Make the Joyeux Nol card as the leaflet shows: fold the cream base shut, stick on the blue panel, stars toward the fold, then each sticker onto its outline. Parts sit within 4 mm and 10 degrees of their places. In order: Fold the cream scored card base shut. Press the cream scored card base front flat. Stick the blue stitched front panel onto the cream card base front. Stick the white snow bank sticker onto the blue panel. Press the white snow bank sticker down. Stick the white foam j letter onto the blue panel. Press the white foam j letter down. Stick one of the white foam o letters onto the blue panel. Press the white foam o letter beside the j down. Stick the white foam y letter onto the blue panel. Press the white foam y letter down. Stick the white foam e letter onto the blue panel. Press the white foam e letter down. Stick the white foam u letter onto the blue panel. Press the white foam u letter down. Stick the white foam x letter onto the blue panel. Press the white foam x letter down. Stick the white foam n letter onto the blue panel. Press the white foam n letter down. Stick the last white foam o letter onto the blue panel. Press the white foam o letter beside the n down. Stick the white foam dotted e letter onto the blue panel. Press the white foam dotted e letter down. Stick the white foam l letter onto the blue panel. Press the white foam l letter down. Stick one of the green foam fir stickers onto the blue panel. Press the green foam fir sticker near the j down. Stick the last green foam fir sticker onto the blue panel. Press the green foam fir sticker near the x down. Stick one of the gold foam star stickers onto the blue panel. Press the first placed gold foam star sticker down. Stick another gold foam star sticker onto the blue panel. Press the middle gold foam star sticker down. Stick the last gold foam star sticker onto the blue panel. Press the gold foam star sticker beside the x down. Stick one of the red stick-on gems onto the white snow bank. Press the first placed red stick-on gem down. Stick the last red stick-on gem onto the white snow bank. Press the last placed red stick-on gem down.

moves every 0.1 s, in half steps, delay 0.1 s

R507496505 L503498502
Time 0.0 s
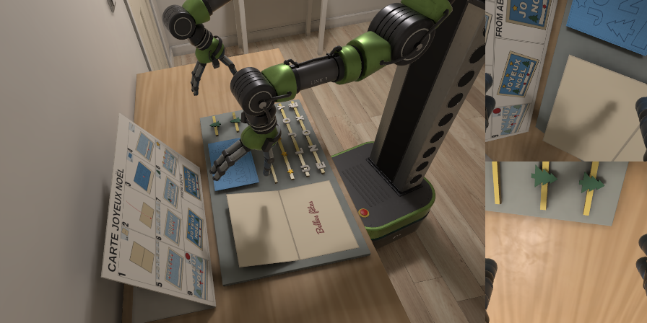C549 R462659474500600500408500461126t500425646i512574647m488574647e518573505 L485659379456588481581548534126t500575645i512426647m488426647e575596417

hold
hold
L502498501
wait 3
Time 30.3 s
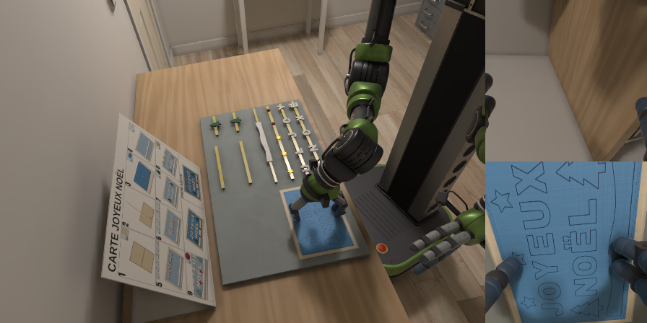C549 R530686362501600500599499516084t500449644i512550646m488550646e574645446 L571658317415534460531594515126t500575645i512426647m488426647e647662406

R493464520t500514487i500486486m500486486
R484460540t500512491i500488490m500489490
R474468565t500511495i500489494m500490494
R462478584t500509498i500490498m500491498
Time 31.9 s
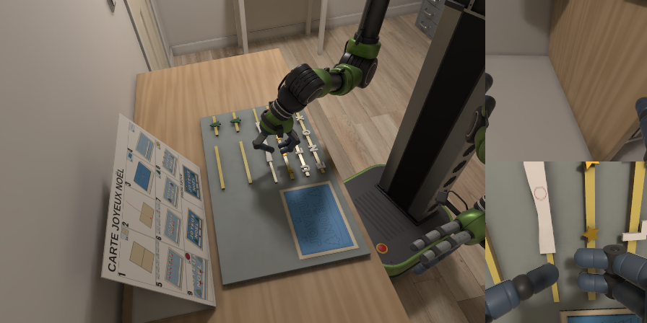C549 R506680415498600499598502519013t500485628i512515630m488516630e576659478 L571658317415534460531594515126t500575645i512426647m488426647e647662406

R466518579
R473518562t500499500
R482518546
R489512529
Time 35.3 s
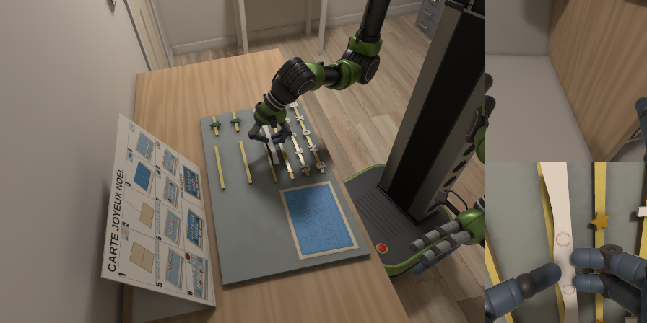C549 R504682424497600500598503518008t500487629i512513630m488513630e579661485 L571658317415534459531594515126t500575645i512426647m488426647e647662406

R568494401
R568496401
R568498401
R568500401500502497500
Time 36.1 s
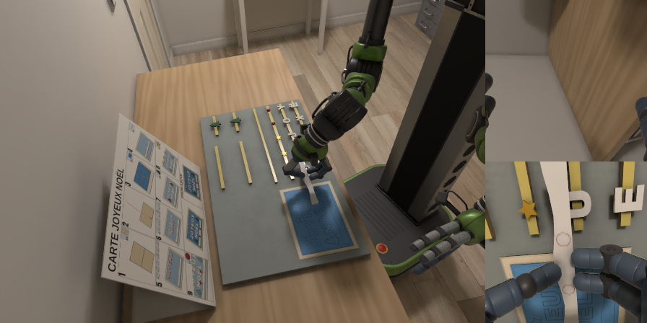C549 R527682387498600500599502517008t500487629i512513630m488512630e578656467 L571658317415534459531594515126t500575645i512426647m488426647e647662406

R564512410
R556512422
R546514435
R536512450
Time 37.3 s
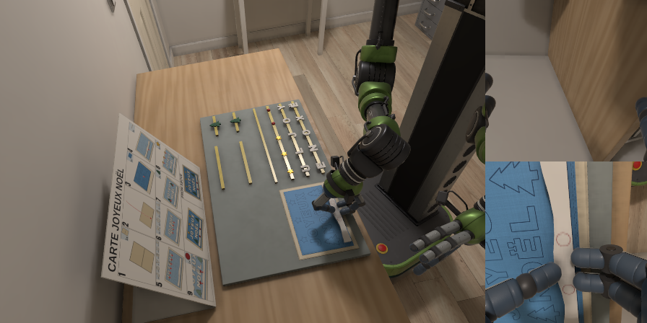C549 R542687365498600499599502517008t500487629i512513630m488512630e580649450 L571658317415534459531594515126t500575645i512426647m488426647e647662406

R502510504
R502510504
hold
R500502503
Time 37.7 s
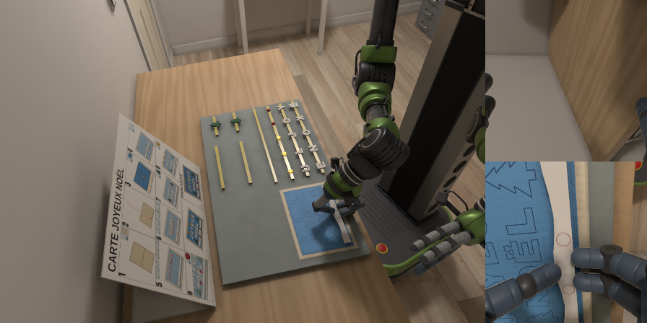C549 R543689365498600499599502517008t500487629i512513630m488512630e580650451 L571658317415534460531594515126t500575645i512426647m488426647e647662406

hold
hold
Rt500501499i500499500m500499500
Rt500501500i500499500m500499500
Rt500498500i500502500m500502500
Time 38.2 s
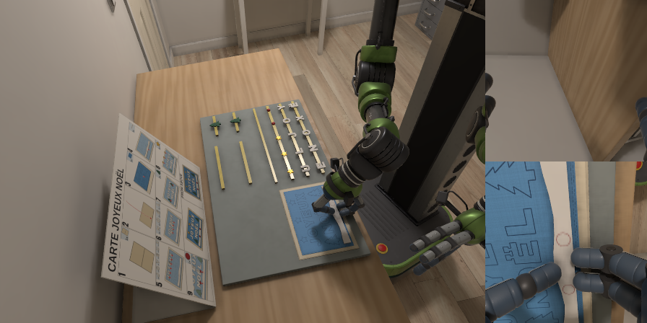C549 R543689365498600499599502517008t500487629i512513631m488513630e580650451 L571658317415534459531594515126t500575645i512426647m488426647e647662406

Rt500497500i500503500m500503500
Rt500497500
Rt500498500
R502496501
R502490501t500499500
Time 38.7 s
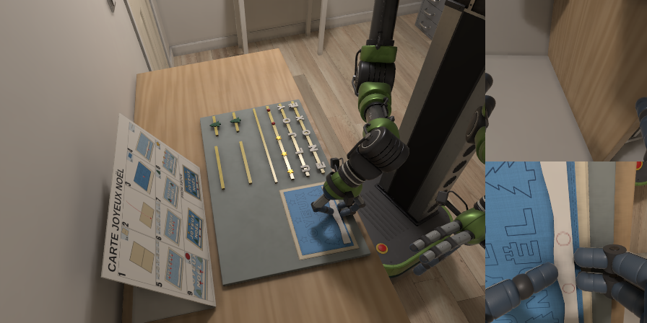C549 R543689365498600499599502517014t500484629i512515631m488515630e580650451 L571658317415534459531594515126t500575645i512426647m488426647e647662406

R506486502502500494500
R515488503505500479500
R518494506506500475500
R512502504
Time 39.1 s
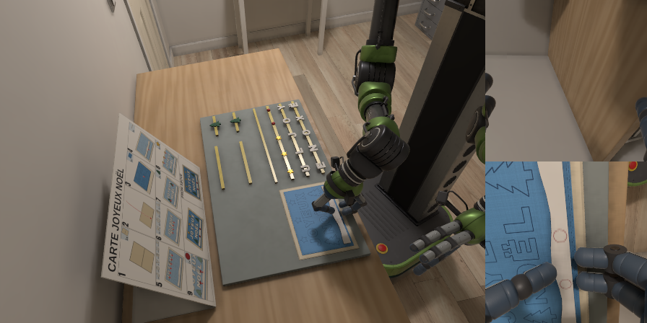C549 R544687365502600501599498517015t500484629i512515631m488515630e580649450 L571658317415534459531594515126t500575645i512426647m488426647e647662406

R505508503
R502514504500500497500
R502514504
Rt500499501
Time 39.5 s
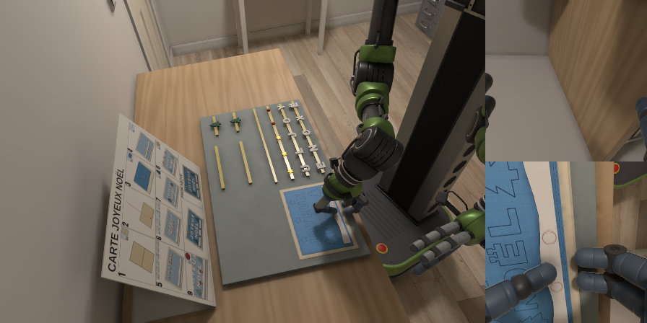C549 R545688365510599502598490517015t500484629i512515631m488515630e578648449 L571658317415534459531594515126t500575645i512426647m488426647e647662406

hold
hold
R502496504t500494503i500504500m500504500
R503484507t500493503
R495470524t500492503
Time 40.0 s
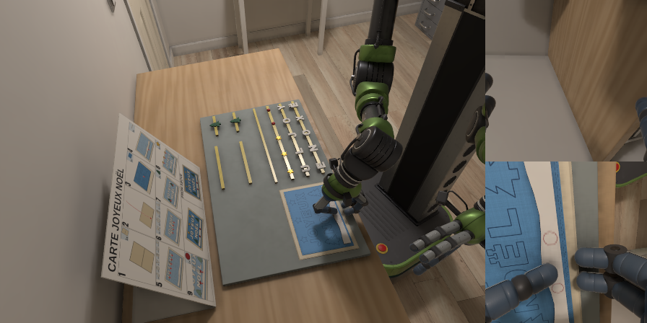C549 R545689365510599502598490517015t500484628i512516631m488516630e578648449 L571658317415534459531594515126t500575645i512426647m488426647e647662406

R485462546t500496501
R474464577499504502500t500501499
R466470603499508504500
R460480619500516507500
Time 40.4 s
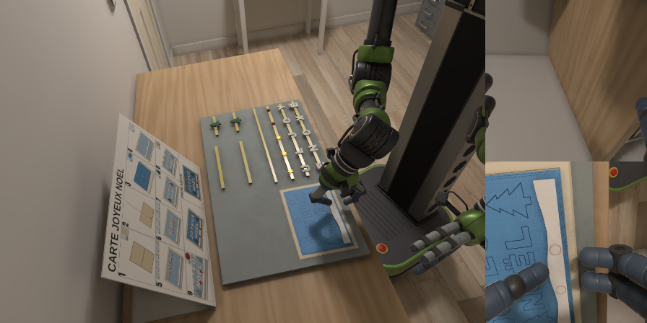C549 R543683371510599501598490516025t500477630i512519631m488519631e578651453 L571658317415534460531594515126t500575645i512426647m488426647e647662406

R458486625501520508500
R458492625502524511500
R459496626502524511500
R458500627502524511500
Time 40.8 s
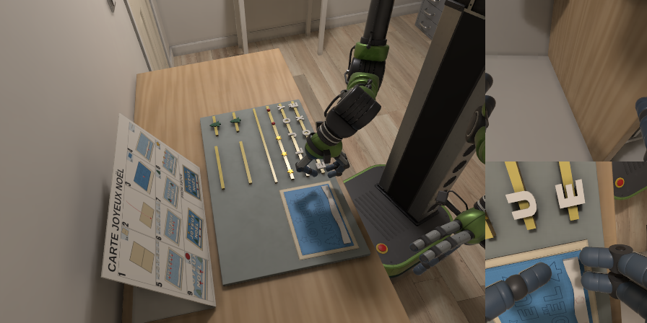C549 R536680393505600500600495505023t500479630i512519631m488519631e580657468 L571658317415534460531594515126t500575645i512426647m488426647e647662406

R458504627502522511500
R457508626501518508500
R457510622500512507500
R464512609
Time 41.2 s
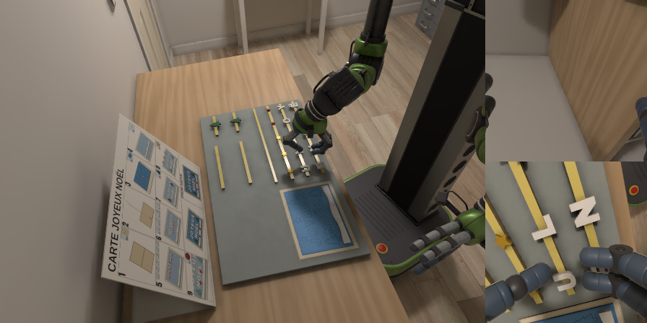C549 R528681415499600500600501492023t500479630i512519631m488519631e584661483 L571658317415534460531594515126t500575645i512426647m488426647e647662406

R470514594500504503500
R477516570502502501500
R484514550
R492510529
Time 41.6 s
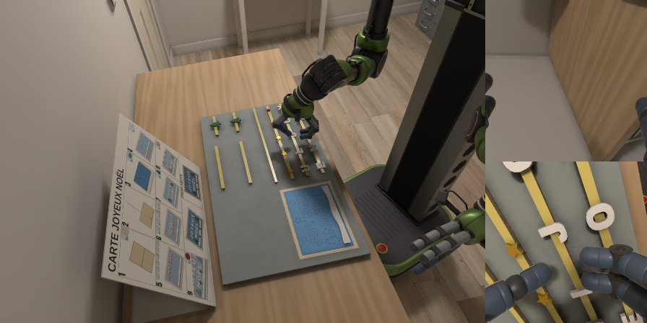C549 R522683432498600500599502488023t500479630i512519631m488519631e589662494 L571658317415534460531594515126t500575645i512426647m488426647e647662406

hold
hold
hold
R502508501
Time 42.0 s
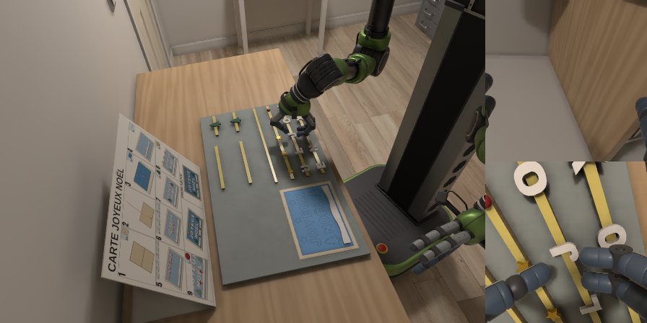C549 R521685436497600500599503488023t500479630i512519631m488519631e590662496 L571658317415534459531594515126t500575645i512426647m488426647e647662406

R502516501
R502520501
R502516501
R502510501
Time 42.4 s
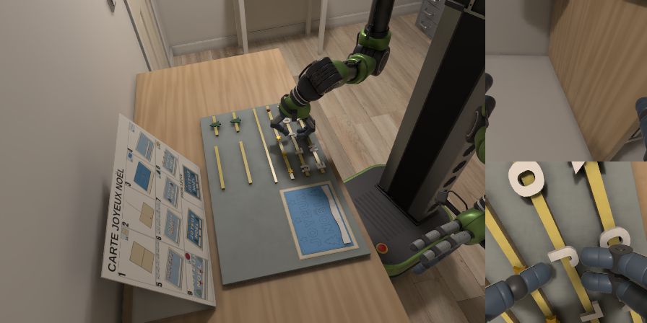C549 R521687435497600500599503488023t500479630i512519631m488519631e591662496 L571658317415534459531594515126t500575645i512426647m488426647e647662406

hold
hold
hold
Rt500504500i500496500m500496500
Rt500505500i500495500m500495500
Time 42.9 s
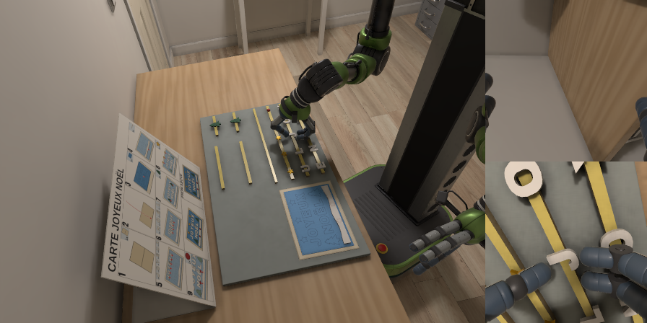C549 R521688435497600500599503488023t500479630i512519631m488519631e591662497 L571658317415534459531594515126t500575645i512426647m488426647e647662406

Rt500505500i500495500m500495500
Rt500501500i500499500m500499500
Rt500503498i500498498m500499499
Ri500498498
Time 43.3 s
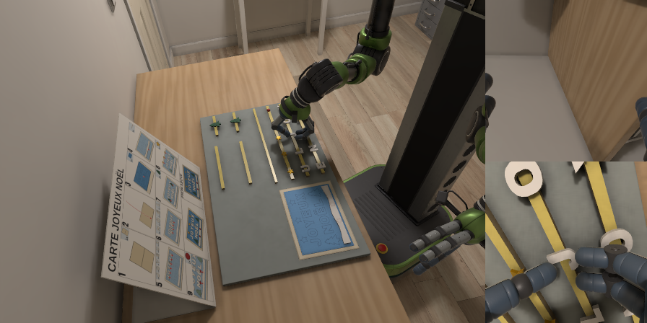C549 R521688435497600500599503488015t500484630i512516631m488515630e591662497 L571658317415534459531594515126t500575645i512426647m488426647e647662406

Ri500497499m500498500
Rm500499500
R500498503t500499502i500500501m500500501
Rt500500501m500499500
Rt500499501i500500501m500500501
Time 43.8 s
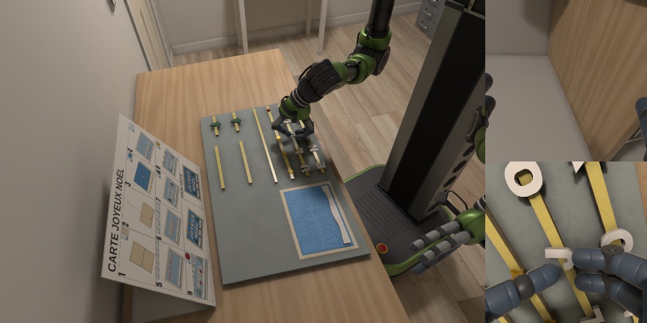C549 R521688436497600500599503488011t500485629i512513630m488514630e591662497 L571658317415534459531594515126t500575645i512426647m488426647e647662406

Rt500501500i500499500m500499500
R502494501t500499500i500501500m500501500
R502486501500498500500t500497500i500503500m500503500
R501480506500492500500t500495500i500505500m500505500
R500478510500486500500t500495500i500505500m500505500
R498484516500484500500
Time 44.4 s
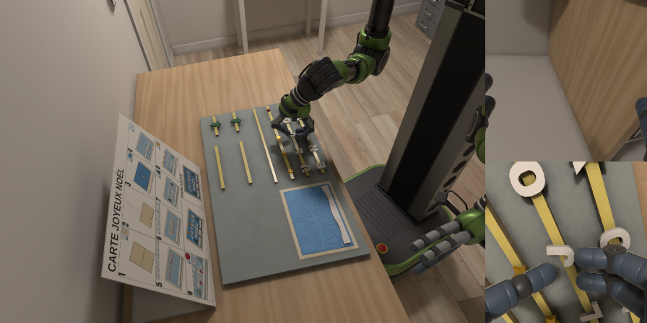C549 R521687436497600500599503490016t500483629i512516631m488516631e591662497 L571658317415534459531594515126t500575645i512426647m488426647e647662406

R498492523500488500500
R498498520
hold
hold
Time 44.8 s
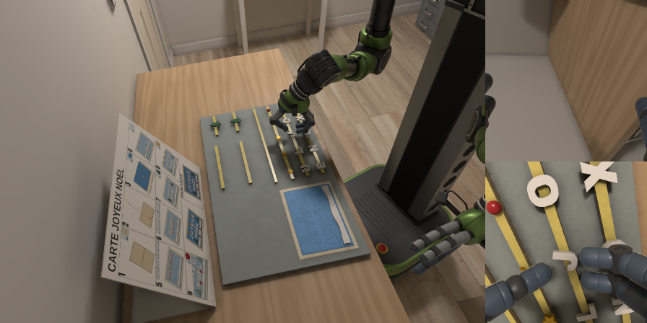C549 R521685439498600500600502498022t500480629i512519631m488519631e592662498 L571658317415534459531594515126t500575645i512426647m488426647e647662406

hold
R502508501
R503516502
R503520502
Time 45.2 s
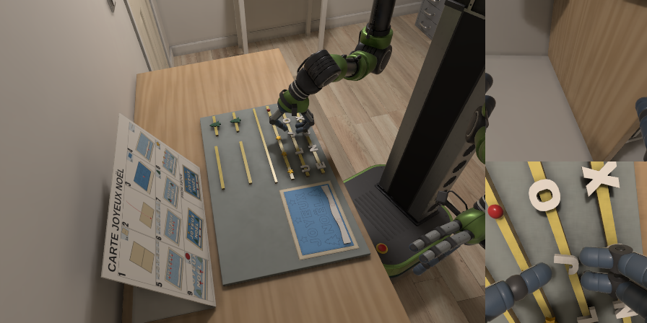C549 R521686439498600500600502498022t500480629i512519631m488519631e593662499 L571658317415534459531594515126t500575645i512426647m488426647e647662406

R502516501
hold
hold
R500500503
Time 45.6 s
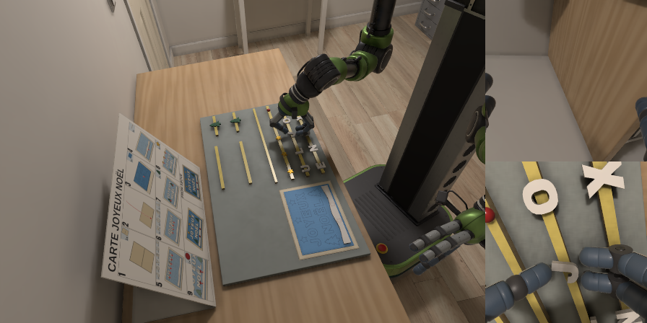C549 R521688439498600500600502498022t500480629i512519631m488519631e594662500 L571658317415534459531594515126t500575645i512426647m488426647e647662406

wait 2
Rt500504500i500496500m500496500
Ri500495500m500495500
Rt500504500i500495500m500495500
Ri500498500m500498500
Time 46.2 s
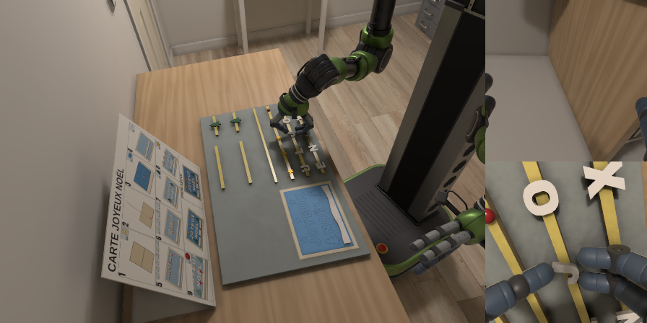C549 R521688439498600500600502498017t500482629i512517631m488516631e594662500 L571658317415534459531594515126t500575645i512426647m488426647e647662406

Rt500502499i500498499m500499499
Rt500503499m500498499
hold
hold
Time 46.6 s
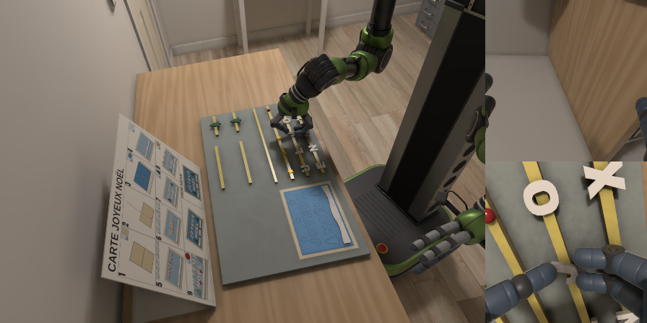C549 R521688439498600500600502498013t500484629i512514630m488515631e594662500 L571658317415534459531594515126t500575645i512426647m488426647e647662406

Ri500499500
R502494501
R503486500
R503476492
R502470480t500502500i500499500m500498500
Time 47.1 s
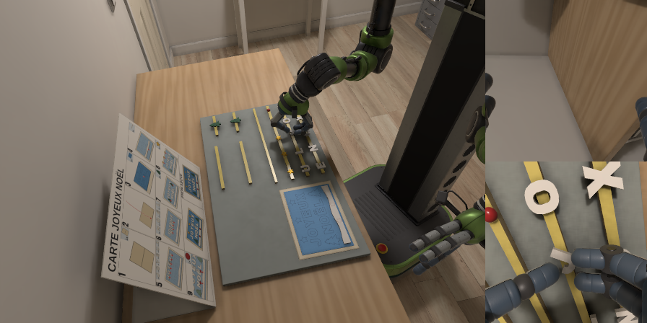C549 R521687439498600500600503498010t500486628i512513630m488513630e594662500 L571658317415534459531594515126t500575645i512426647m488426647e647662406

R503472458500498500500t500499501i500501501m500501501
R505482462t500501500i500499500m500499500
Rt500500501i500500501m500500501
hold
